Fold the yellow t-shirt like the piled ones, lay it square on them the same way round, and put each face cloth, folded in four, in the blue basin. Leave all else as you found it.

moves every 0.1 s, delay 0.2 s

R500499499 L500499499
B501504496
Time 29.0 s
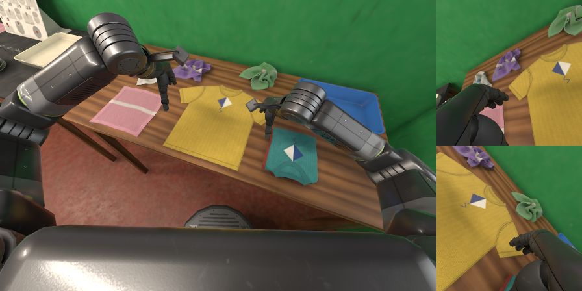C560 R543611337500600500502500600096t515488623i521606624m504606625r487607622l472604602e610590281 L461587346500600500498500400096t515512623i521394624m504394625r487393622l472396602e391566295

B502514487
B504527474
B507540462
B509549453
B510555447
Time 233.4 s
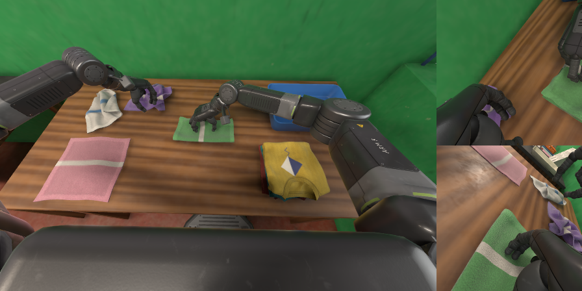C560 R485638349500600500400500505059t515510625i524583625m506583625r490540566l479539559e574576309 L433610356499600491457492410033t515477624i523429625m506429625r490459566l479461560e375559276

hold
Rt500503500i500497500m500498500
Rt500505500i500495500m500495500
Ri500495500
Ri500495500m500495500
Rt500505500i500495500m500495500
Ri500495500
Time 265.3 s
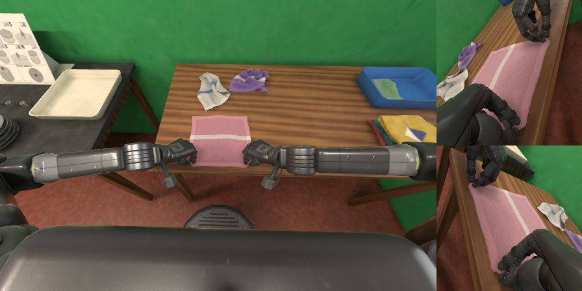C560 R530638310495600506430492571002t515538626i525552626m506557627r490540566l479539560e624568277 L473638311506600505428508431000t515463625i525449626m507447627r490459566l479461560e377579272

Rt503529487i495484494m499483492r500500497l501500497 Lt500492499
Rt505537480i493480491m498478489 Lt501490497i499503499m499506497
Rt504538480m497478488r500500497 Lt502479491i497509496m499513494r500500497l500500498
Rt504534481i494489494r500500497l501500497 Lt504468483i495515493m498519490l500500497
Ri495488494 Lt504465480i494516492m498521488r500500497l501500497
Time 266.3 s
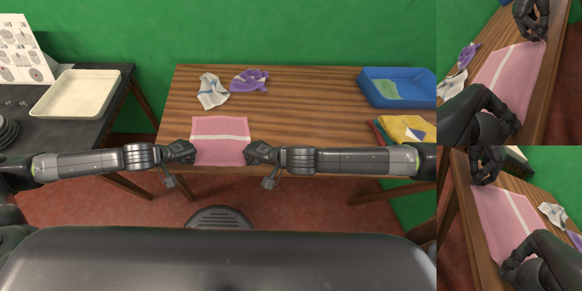C560 R530638310495600506430493571000t514545624i523544624m506555626r490540558l479539553e624568277 L473638310506600505428508431000t514452623i524454624m506447627r490460560l479461554e377579272

R501498502499501500500l500501499 L499499502499498501500r500499497l500499498
R501494504498502499500r499501499l500501499 L499494504499497502500l500499498
R500487507498504498500 L500487507498496502500
R498480509498506498500r500502499l500501499 L502481509498495502500r499499499l500499499
R497477509497507498500 L503478510497494502500r499499499
R497477509497506498500 L503478509497494503500l500499499
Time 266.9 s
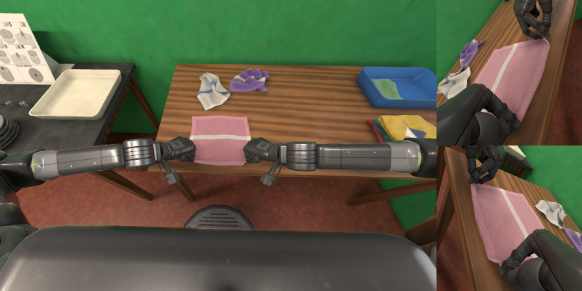C560 R530634312497600503434495575000t514545624i522544624m506555626r490541557l479541551e623565279 L473634312503600503432504427000t514452622i524454624m506447627r490459557l479460552e379578275

R498482507498504498500 L503482507498495502500r500499499l500499499
R499488505499503498500 L502487504499496502500
R500494502 L501493502r500499499
hold
L500499500
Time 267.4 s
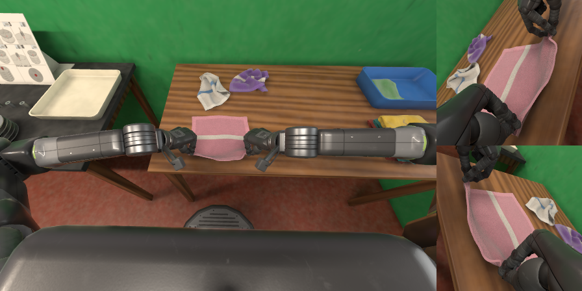C560 R530627315500600500439500579000t513545624i522544624m506555626r490542556l478541551e621562282 L474627315500600500437500422000t514451622i524454624m506447627r490458556l478458551e381576279

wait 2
R499495503500502500500 L499496502500498500500
R499491506500505500500 L498491506500496500500
R499486510500507500500e496492507 L497486510500493500500
R500484513499509500500e495490508 L497484514499492500500
R500483519498510500500e494488510 L497483519498491500500
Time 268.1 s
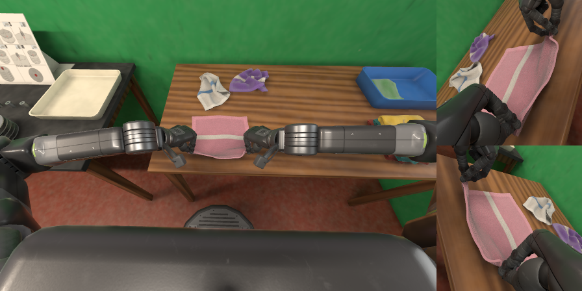C560 R529624317500600500443500582000t513545624i522544624m506555626r490542556l478541551e620560284 L474625317499600500440500420000t514451622i524454624m506447627r490457556l478458551e382575281

R501485522496510500500 L499484523496490500500
R501486526493509499500 L500486526493490501500e511490519
R501487529491508499500 L501487528491491501500
R500489530491508499500 L501489529491493501500
R501492530491508499500 L501492529491493501500
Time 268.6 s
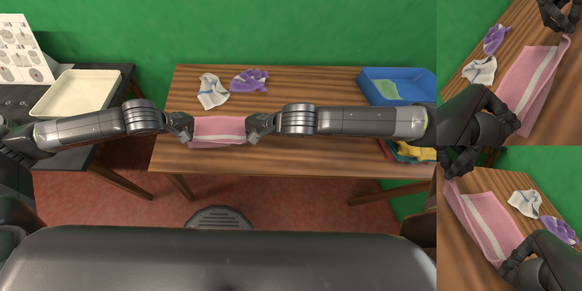C560 R530617327500600493456506590000t513545624i522544624m506555626r490542556l478541551e616555290 L473618328499600493454493412000t514451622i524454624m506447627r490457556l478458551e386571288

R501497530490508499500 L500498529490492502500
R501503529489509499500 L500503529489491502500
R501509529489509498500 L501508529489490503500
R501513528489509497500e477501518 L501512528489490503500
R500514526489509497500e477502517 L501515525490492503500
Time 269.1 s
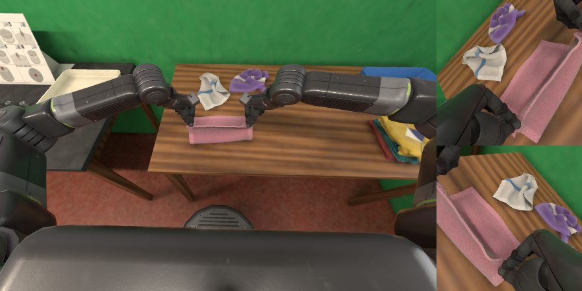C560 R530616341500597475470524592000t513545624i522544624m506555626r490542556l478541551e608553298 L473616342499597475467476409000t514451622i524454624m506448627r490457556l478458551e395570297

R500516524490508498500e476505516 L500516523490493503500
R500518521491506498500 L500518521491494503500
R501520519492504498500 L500520519492495502500
R501521516493503498500 L500522516494496502500
R501521513494503499500 L500520513495497501500
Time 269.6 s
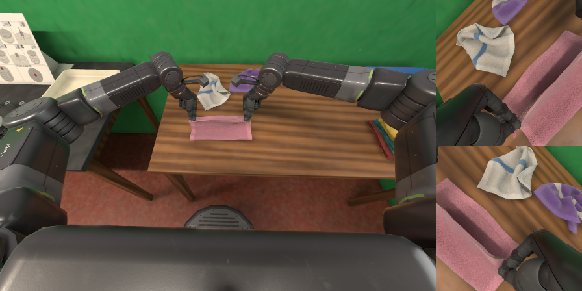C560 R530624353499591458483541589000t513545624i522544624m506555626r490542556l478541551e596556305 L473624353499591458480458411000t514451622i524454624m506448627r490457556l478458551e407572304

R500517510496503499500 L500517510496498501500
R500513506497502499500 L500513506496498501500t505473484
L501507502
R500502500
hold
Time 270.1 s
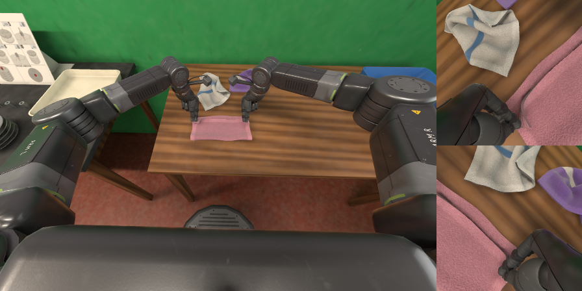C560 R530633358499587450487549586000t513545624i522544624m506555626r490542556l478541551e590561307 L473633358499587450484451414000t514451622i524454624m506450626r490457556l478458551e413575306

hold
hold
hold
hold
L500498499
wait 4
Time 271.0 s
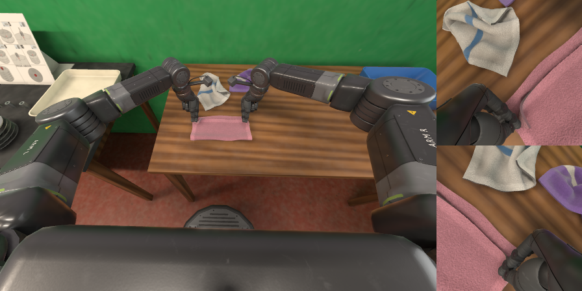C560 R530633358499587450487549586000t513545624i522544624m506555626r490542556l478541551e589561307 L473633358499586450485450415000t514451622i524454624m506450626r490457556l478458551e413575306

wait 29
R500499500 L500499500
R500500502499500500500 L500500502
R500501505 L499501504499500500500
R499502507498500500500 L499502506498500500500
R499503507498500500500 L499503507
R499503507498500500500 L499503507499500500500
R500502506 L499502505499500500500
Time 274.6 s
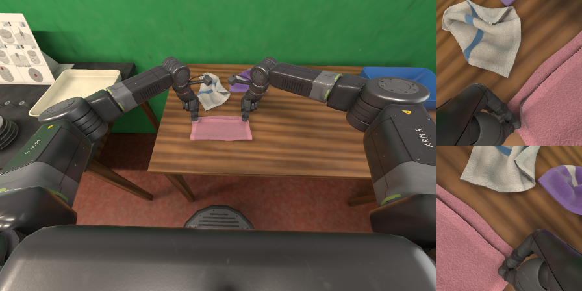C560 R530634361499586448487551585000t513545624i522544624m506555626r490542556l478541551e586562309 L473634360499585448485449416000t514451622i524454624m506450626r490457556l478458551e416575307

R500500504 L499500503
hold
R499499499
L500499499
hold
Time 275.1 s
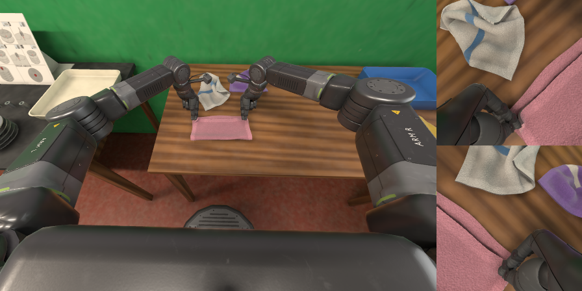C560 R530635363499585447487552584000t513545624i522544624m506555626r490542556l478541551e584563309 L473635363499585447485448416000t514451622i524454624m506450626r490457556l478458551e417575308

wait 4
R500498498
hold
hold
hold
Rr499501500
Rt505523488i499496498m499485492r499500501l500500501 Lt504481490i496508496m499510493r500500502l500500501
Rt503501497i502511502m500501497r500499503l501499503 Lt502504499i500494500m501495497r500503503l501501503
Rt502481501i501524502m500514499r500498508l501498507 Lt501525503i501480502m501483500r500502506l501502507
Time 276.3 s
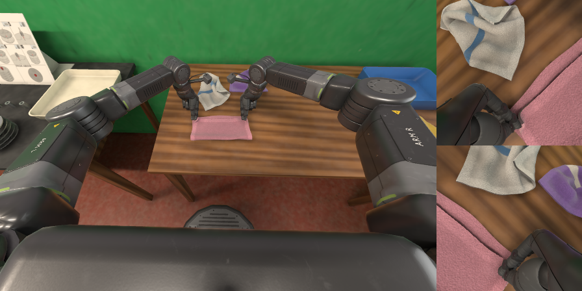C560 R530635363499585447487552584000t513545624i522544624m506555626r490543556l478541551e584563309 L473635363499585447485448416000t514451622i524454624m505450626r490457556l478458551e417575308

Rt501477501i500525501m500516499r500499505l500498505 Lt502526503i502479501m502483501r500502508l500502505
Rt500473502i499521500m500516500l500499503 Lt501525503i500481501m501485501l500501503
Rt500488501i499515499m500510500r500500502l500500502 Lm501492500r500500504l500500502
Rt500497500i499511499m500506500 Lt500504500
Rt500502500r500500502
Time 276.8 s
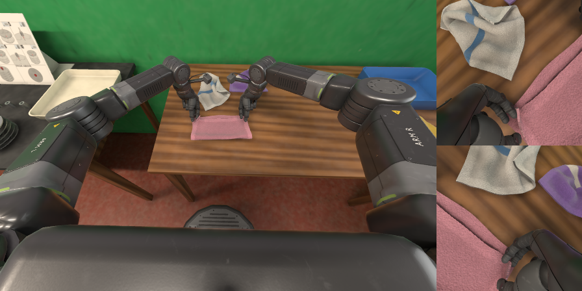C560 R530635363499585447487552584035t515522624i524570625m506573625r490541562l478539557e584563309 L473635363499585447485448416029t515476624i524431626m505431625r490460565l478461557e417575308

Rm500501500r500500502l500500502 Ll500500502
Ri500504501m500499501
Ri500503501m500498501r500499501 Li500499500
Ri500502502m500498501 Ll501500500
Rm500497500l501500500
Ri501502501m501497500
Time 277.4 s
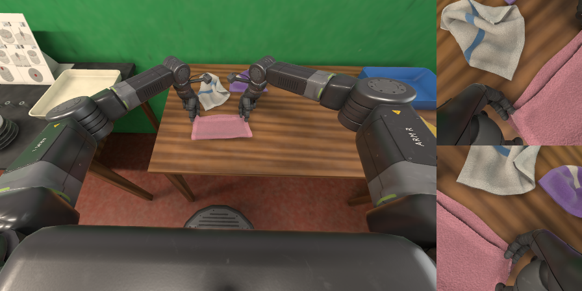C560 R529635363499585448487552584038t515522624i523575624m506575625r490541566l478539560e584563309 L473635363499585447485448416034t515478624i524429626m506429625r490460566l478461560e418575308

R501501499499500500500i501502501m501497500
Ri501501501m501497500
R500500498m500496500
hold
Ri500502500m500497499
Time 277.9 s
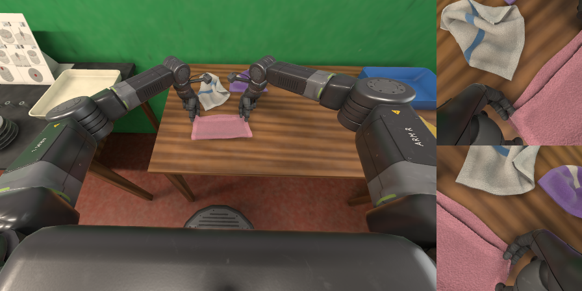C560 R530635363499585447487552584036t515522624i524573626m507573626r490540566l479539560e584563309 L473635363499585447485448416034t515478624i524429626m506429625r490460566l479461559e418575308

hold
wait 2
R501494500502500500500i500501500 L499493500502500500500
R503486501504499501500m500500499 L497485502504500500500e493491501
R505477502507498501500m500501500 L495477503507500500500
R507473503509497501500e517483495 L493473503508501500500
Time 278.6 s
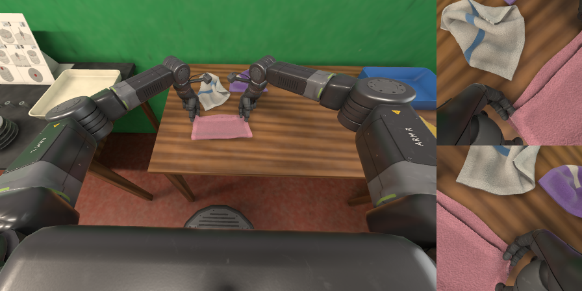C560 R530634363499586448487551585035t515522624i524572625m506570625r490540566l479539560e585562309 L473634363499586448485449415034t515478624i524428626m506429625r490460566l479461559e416574308

R508475501509493502500 L492475501508502499500
R508479499508488503500 L490478500507504499500
R508483498507486504500i500499500 L489482498507505499500
R508483498506485504500 L489483498507505498500
R508485496506485504500i500498500 L489484497506505498500
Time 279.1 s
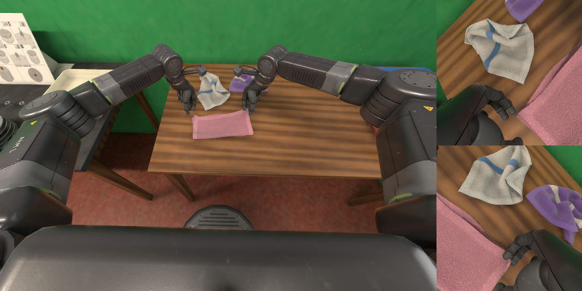C560 R533623365502592461475539589036t515522624i524573626m506571625r490540566l479539560e594556306 L469623365498591460481460410034t515478624i524428626m506429625r490460566l479461559e408569305

R507485495507485504500 L488485497506505498500
R508487494507485504500m500501501 L488485496506505499500
R508488493507485504500 L487487496506505499500
R508489492506485504500 L487488495506505498500
R507490490506485504500i499499500 L486490494507505498500
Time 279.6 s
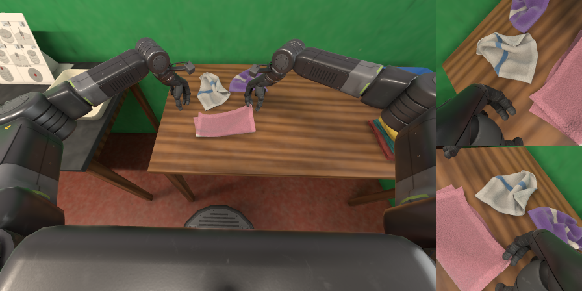C560 R537617363504596472450526583035t515522624i524572626m506571625r490540566l479539560e603556300 L463616364498595470473471408034t515478624i524428626m506429625r490460566l479461559e399567300

R507491489507485504500 L486491493507505498500
R507493487507485504500e516500487 L485491492506505498500
R507494486507485504500m499501499 L485492491506505499500
R506494484506485504500 L485494490506505499500
R506496483506486503500 L485496489506505499500
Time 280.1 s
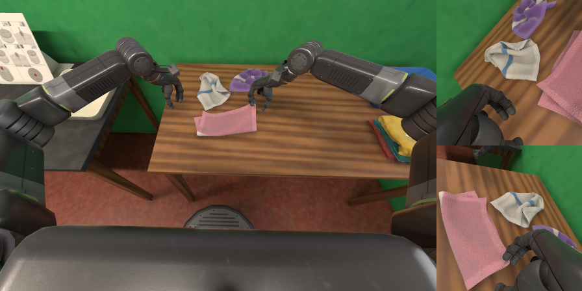C560 R541613359503599484429513569035t515522624i523572626m506572626r490540566l479539560e612556294 L456612362499598481464482408034t515478624i524428626m506429625r490460566l479461559e390566293

R505497484505488503500i500499499 L486497489505504498500
R504498486504490502500m501499500 L489497491504503499500
R503498490503493502500i501500500 L492498493503502499500
R502499494 L496499495
hold
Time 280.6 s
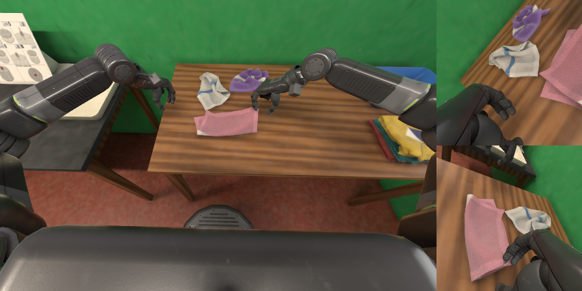C560 R543611353501600493416504554035t515522624i523571625m506573625r490540566l479539560e617558288 L450610358499599490458491410034t515478624i524428626m506429625r490460566l479461559e383566286

L500499499
R500499499500500500500
hold
hold
R500499502500502500500t500502500i500498500m500499500 L502499500500499500500t500498500i500503500m500501500
R499499505500505500500t500501500i499499500m500500501 L504499501501498500500i500501500m500500501
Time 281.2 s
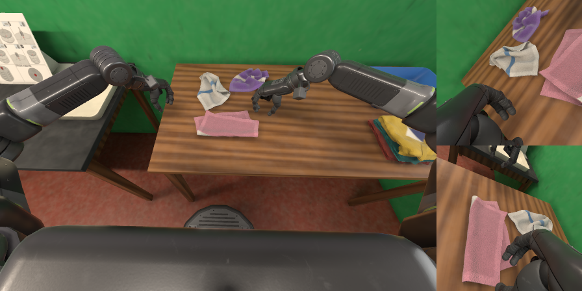C560 R543611352500600495414503552035t515522624i524571625m506572625r490540566l479539560e618558287 L449610357500600491457492410034t515478624i524428626m506429625r490460566l479461559e382566284

R497500509501508499500t500510498i499495499m500496499r500500499l500500499 L507500502501496501500t501490498i500506499m500504499r500500499l500500499
R496501511501511499500t500502500i500498500m500498500r500500501l500500499 L510502503501494501500t500498500i500503500m500502500r500500501l500501500e506499508
R495502513501514499500t500505499i500497499m500497499r500501500 L514504504501493501500t500495499i500503499m500503499r500500501
R495503515501515499500t501515496i499492498m500492498r500500498l500500498 L515505504502492500500t501486496i499508498m500507498r500500498l500500499
R494504515501515499500t500501500i500499500m500499500r500499500l500500501 L517506504502492500500t500499500i500501500m500501500r500500499l500499500
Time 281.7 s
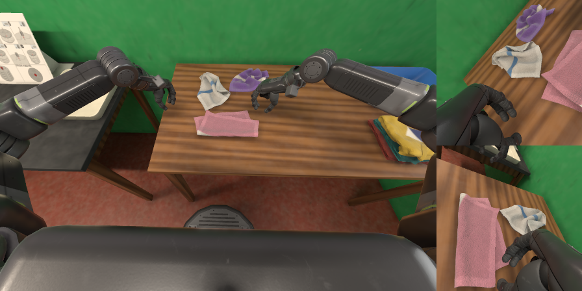C560 R542612356500600495423503564026t515527624i524567625m506569625r490540566l479539559e616558289 L452611358500600492464493407025t515473624i524433625m506432625r490460566l479461559e384566287

R493505515501516499500t501509498i500496499m500496499r500500499l500500499 L517508504502492501500t501493498i500504499m500504499r500500498l500499499
R492506514501516499500t499491503i501504502m500503502r500500501l500500501e487499512 L519509505502492501500t499509503i501495502m500497502r500500501l500500501
R491507514501516499500e487497512 L519510505502491501500i500496501
R491508514501516499500r500500501e485500513 L520511505501491500500i500496501
R491509514501516499500m500501500 L520513504501491501500r500500501
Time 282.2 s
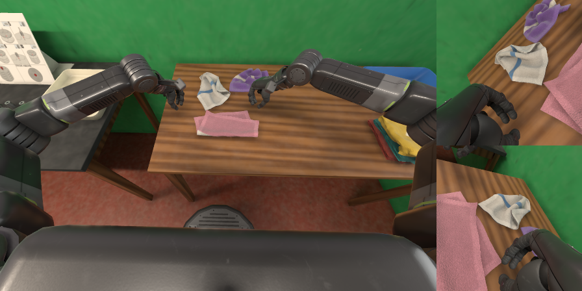C560 R538616364501600496443504582021t515530624i524566625m506566625r490540565l478539559e610558295 L461616361500600495478495403021t515470624i524434625m506434625r490460565l478461559e391570293

R490513514500515499500 L522514505500491501500
R489517513499515499500 L522517505499490500500
R489521512498514499500 L521519505499490500500
R490522510499513499500 L520519504499491500500
R492519507499510499500 L517516503499493500500
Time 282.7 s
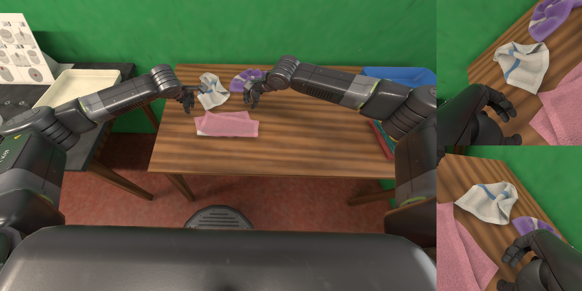C560 R533623371501600495466506594025t515527625i524567626m506567625r490540566l478539559e601561301 L472624364500600494494494400025t515473625i523433625m506433625r490460566l478461559e402576300

R494514505499508499500 L513512502499495500500
L507506501
R498502500
L500499499500499500500
hold
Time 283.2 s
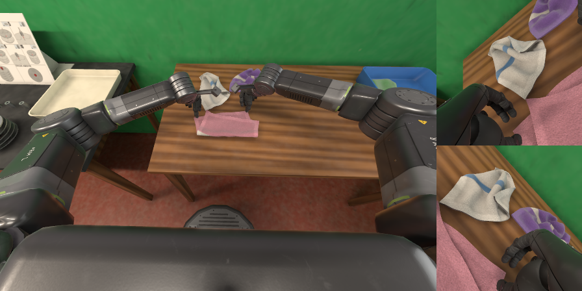C560 R531630374502600493477507597025t515527625i524567626m506567625r490540566l478539559e596565303 L477630365500600493501493400025t515473625i523433625m506433625r490460566l478461559e409579302

hold
R500501500 L500501500
R500504501 L500504501500499500500
R500509501500501500500 L500509501500498500500
R500513501500502500500 L500513502500497500500
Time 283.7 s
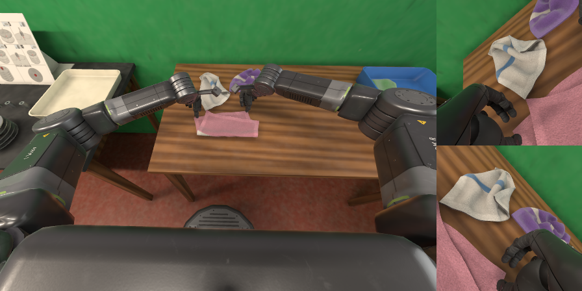C560 R531631374502600493477507597025t515527625i524567626m506567625r490540566l478539559e595565304 L477631366500600493503493400025t515473625i523433625m506433625r490460566l478461559e410580303

R500515501 L500516501
R500515500 L500515500
R500512499 L500511499
R500508499e498502500 L500507499
Re499499501 L500504498
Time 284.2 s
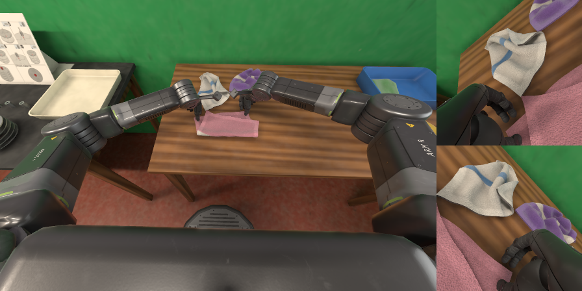C560 R531638375502600493479508597025t515527625i524567626m506567625r490540566l478539559e594569304 L477638367500600492505492400025t515473625i523433625m506433625r490460566l478461559e411583302

Le500498501
hold
Ri500501499
Rt501499499 Lt500501500
Rt500507500i500495500m500495500 Lt500494500i500505500m500505500
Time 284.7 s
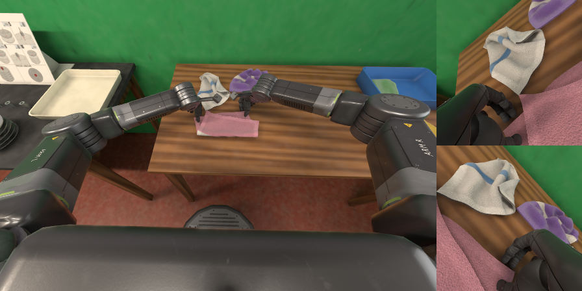C560 R531639375502600493479507598025t515527625i524567625m506567625r490540566l478539559e593569304 L477639367500600493505493400025t515473625i523433625m506433625r490460566l478461559e411583302

Rt500506500i500497501
Rt500505500i500496500m500495500 Li500505500m500506500
Rt500506500i500494500m500495500 Lt500494500i500505500m500506500
Rm500495500 Lt500494500i500505500m500506500
R500500499t500505500i500495500m500495500 Lt500494500i500506500m500506500
Rt500507500i500494500m500495500 Lt500493499i500506499m500506499
